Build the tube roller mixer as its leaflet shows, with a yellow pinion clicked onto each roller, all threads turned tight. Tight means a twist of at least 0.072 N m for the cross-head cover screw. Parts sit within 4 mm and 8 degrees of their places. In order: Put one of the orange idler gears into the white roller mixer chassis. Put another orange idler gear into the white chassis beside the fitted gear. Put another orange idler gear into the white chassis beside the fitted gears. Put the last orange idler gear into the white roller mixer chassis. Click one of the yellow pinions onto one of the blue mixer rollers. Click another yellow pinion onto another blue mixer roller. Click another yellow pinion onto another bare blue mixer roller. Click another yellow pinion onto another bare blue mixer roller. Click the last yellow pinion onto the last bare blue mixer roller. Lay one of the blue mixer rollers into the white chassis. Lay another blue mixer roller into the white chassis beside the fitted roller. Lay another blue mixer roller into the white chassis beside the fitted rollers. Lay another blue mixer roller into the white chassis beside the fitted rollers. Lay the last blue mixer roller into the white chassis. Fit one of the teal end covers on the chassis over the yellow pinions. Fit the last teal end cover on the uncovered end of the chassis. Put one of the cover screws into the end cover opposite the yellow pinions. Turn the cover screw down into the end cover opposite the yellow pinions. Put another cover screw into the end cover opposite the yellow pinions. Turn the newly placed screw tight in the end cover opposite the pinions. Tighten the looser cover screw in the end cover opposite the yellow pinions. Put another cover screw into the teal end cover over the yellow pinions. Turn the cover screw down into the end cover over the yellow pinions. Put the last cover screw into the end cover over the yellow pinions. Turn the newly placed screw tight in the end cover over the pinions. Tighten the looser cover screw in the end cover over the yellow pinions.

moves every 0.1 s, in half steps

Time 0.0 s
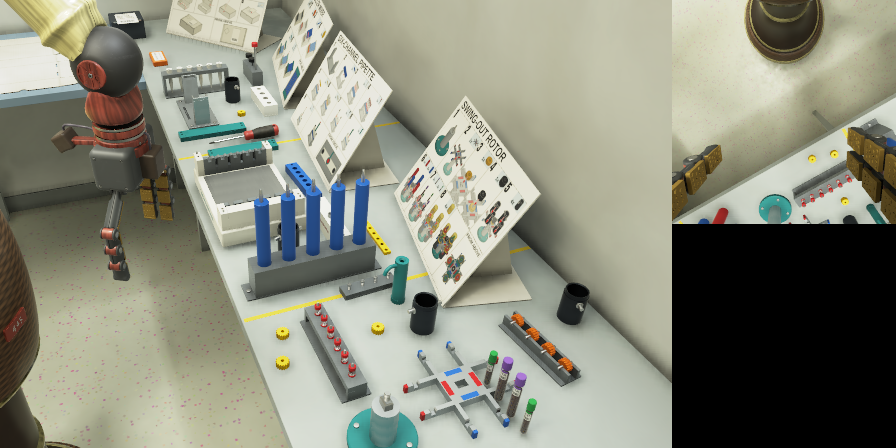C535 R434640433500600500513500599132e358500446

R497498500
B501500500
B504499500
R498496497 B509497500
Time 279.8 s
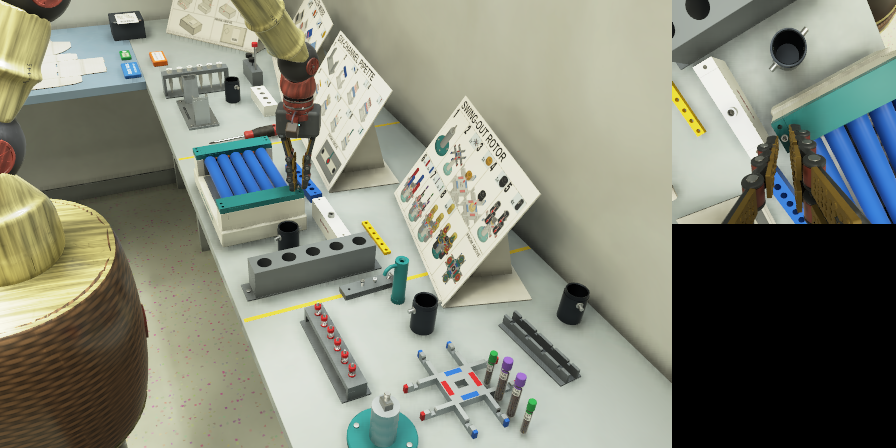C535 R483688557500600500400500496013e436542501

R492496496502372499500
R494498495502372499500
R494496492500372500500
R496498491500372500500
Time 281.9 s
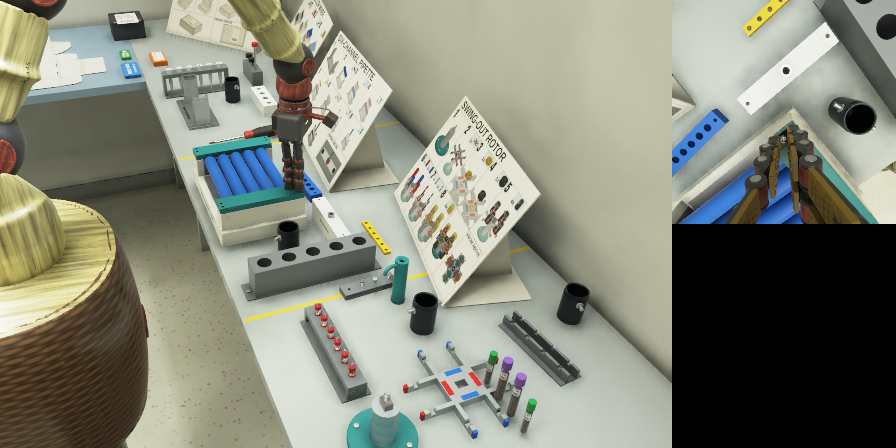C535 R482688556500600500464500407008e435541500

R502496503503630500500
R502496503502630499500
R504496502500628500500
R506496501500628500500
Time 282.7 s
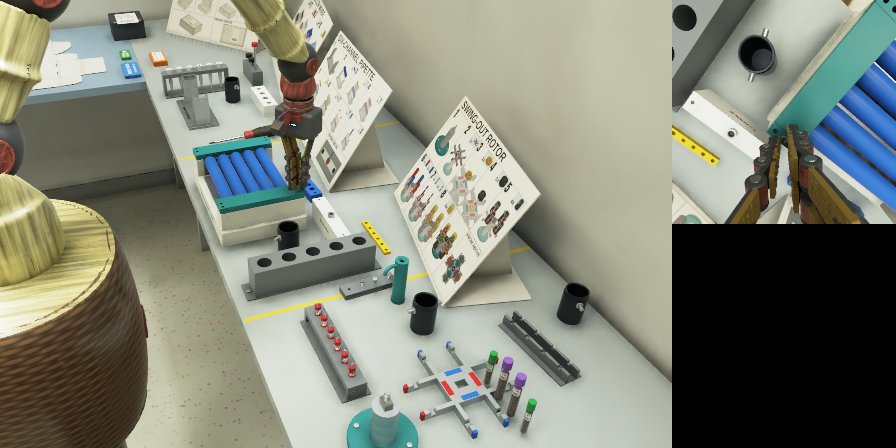C535 R484688557500600500416500554008e437542501

R505496494502628499500
R505496494502628499500
R504496492502628499500
R503496490502628499500
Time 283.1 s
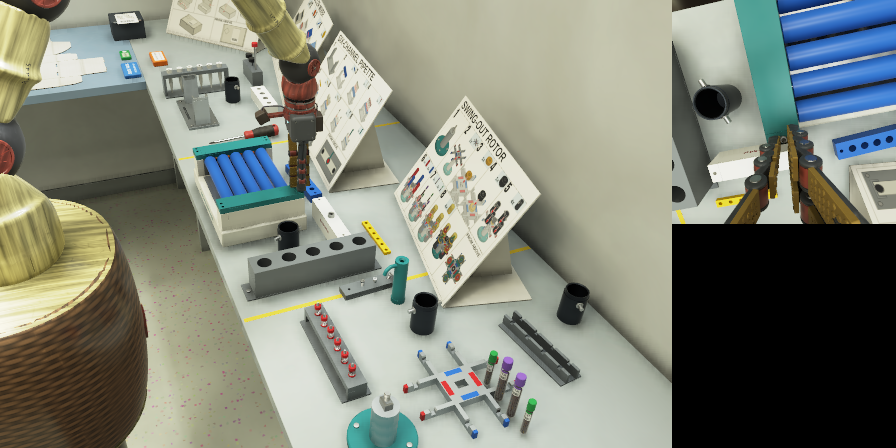C535 R484688556500600500477500597008e437542500

R501496492502628499500
R500496490500628500500
R498496491500628500500
R496496491500628500500
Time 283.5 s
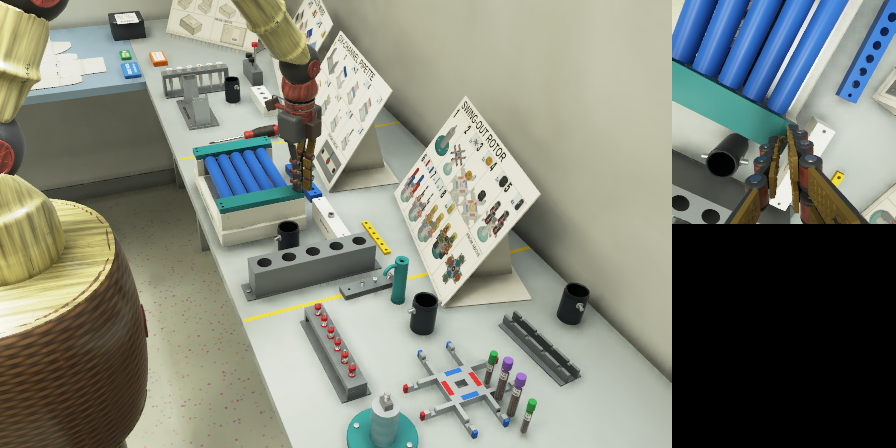C535 R484688555500600500569500573008e437541499

R494496492500628497500
R494496492499628498505
R494496495500628500500
R494496495500620500500
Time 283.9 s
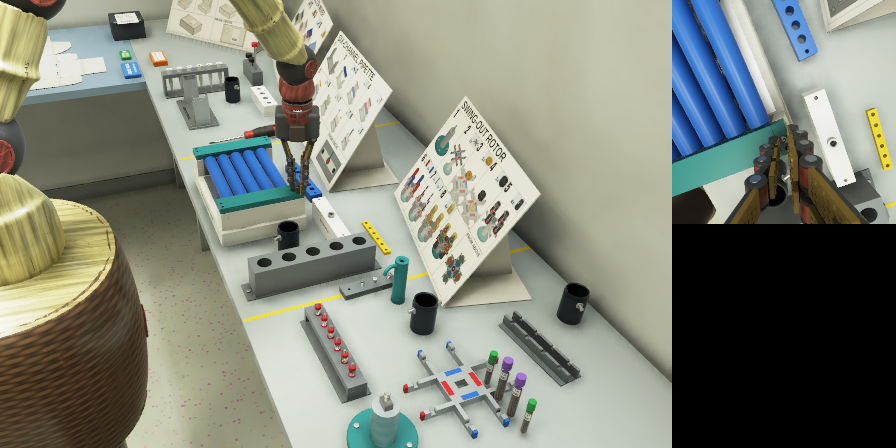C535 R483688554500600500600500494009e436541499

R495496496500580500500
R496498498500526500500
R500498497500458500500
R503498498500406500500
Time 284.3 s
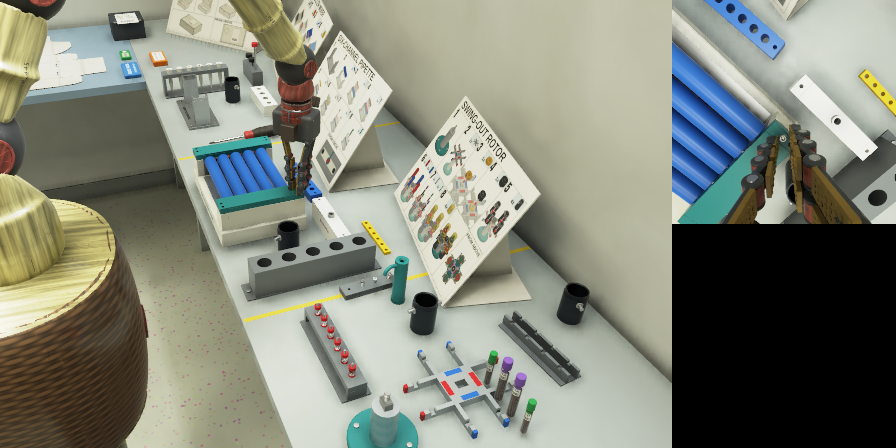C535 R483688554500600500595500470013e436541499

R505498496500378500500
R506498498500372500500
R507498500500370500500
R506498501500370500500
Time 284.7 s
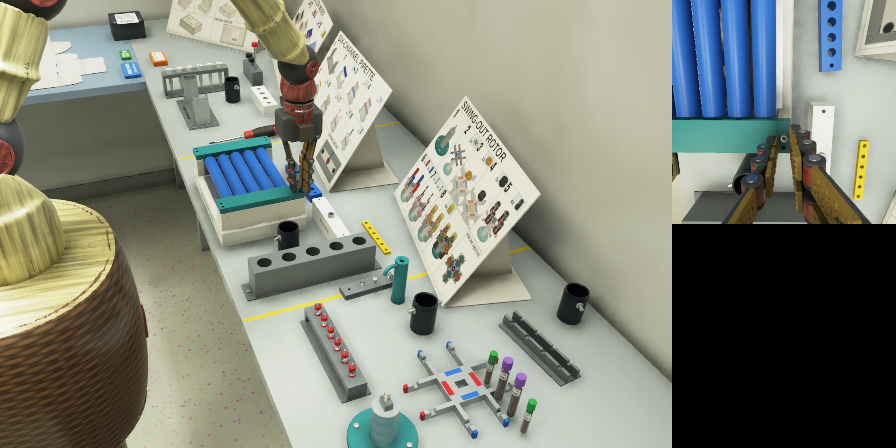C535 R484688554500600500585500552013e437541499

R504498502500372500500
R504498505502372499500
R501498504502372499500
R499498506500372500500
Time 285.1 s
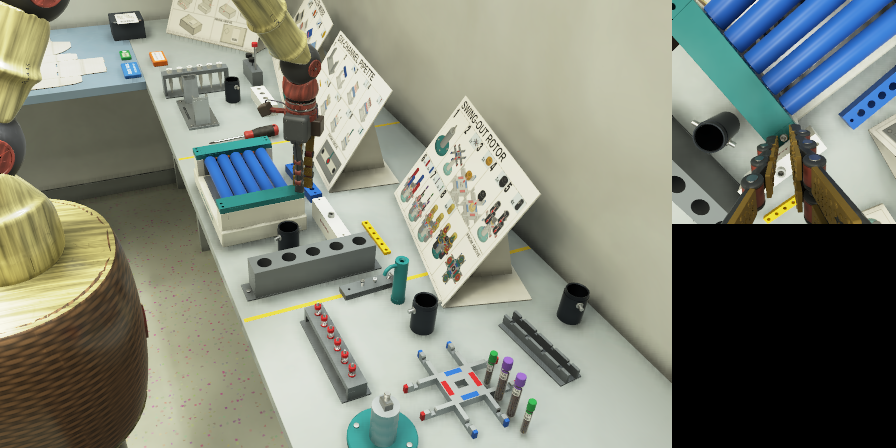C535 R485688555500600501514499599013e437542500

R498498504500372500500
R496498505500372500500
R494498502500372500500
R492498503500372500500
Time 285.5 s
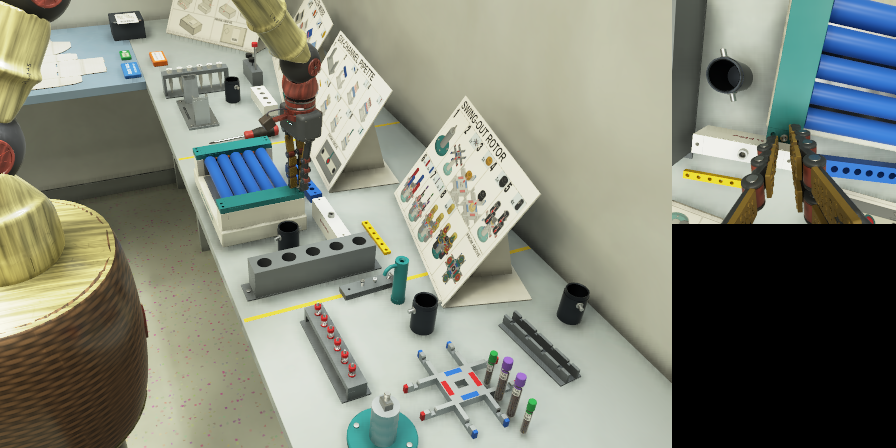C535 R484688557500600500441500581013e437542500

R493498500500372500500
R492498499500372500500
R490498497500370500500
R489498496500370500500
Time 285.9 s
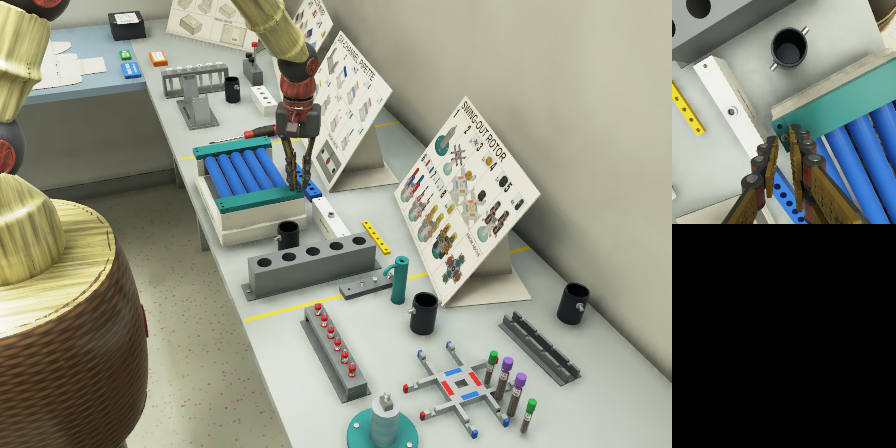C535 R483688557500600500400500495013e436542501

R491498494500372500500
R494498492500372500500
R496498491500372500500
R496498491502372499500
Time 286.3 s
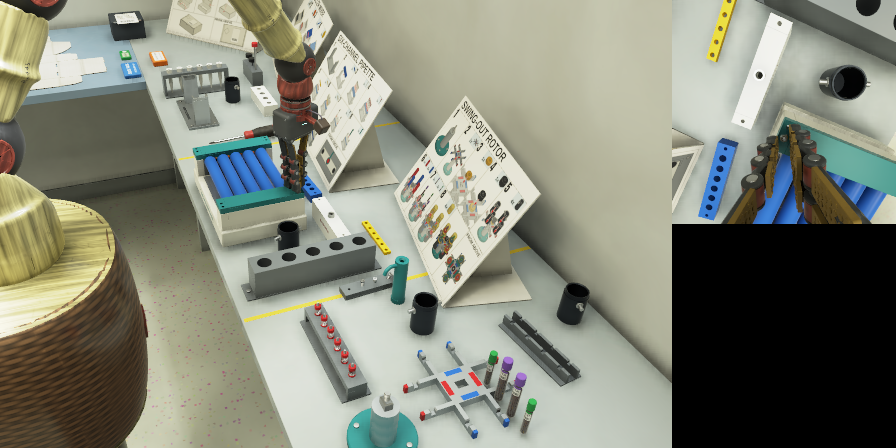C535 R482688557500600500440500420013e436541500

R496498491502372499500
R496498491500372500494
R500498490500372500500
R503498490500380500500
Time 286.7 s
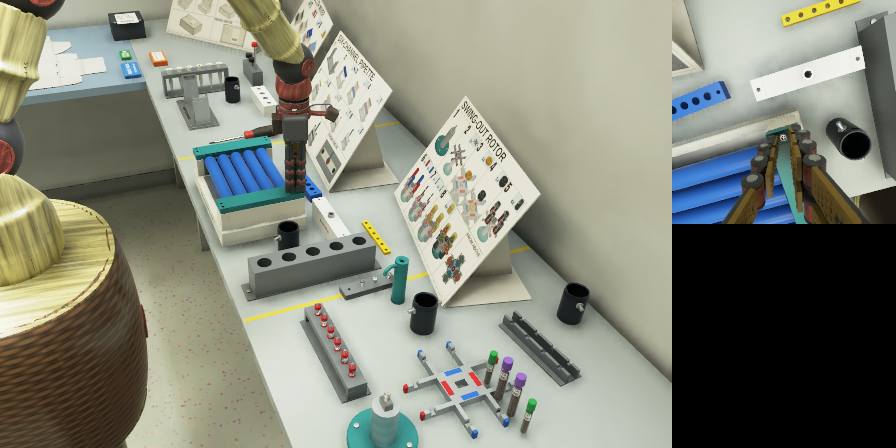C535 R481688555500600500524500403013e436541500

R502498493500420500500
R499498496500466500500
hold
hold
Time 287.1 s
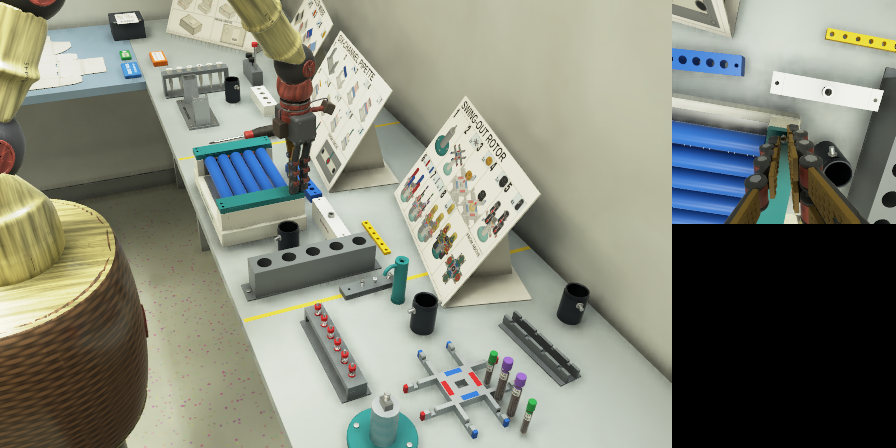C535 R482688555500600500556500417008e436541499

R498496497500500500497
hold
hold
hold
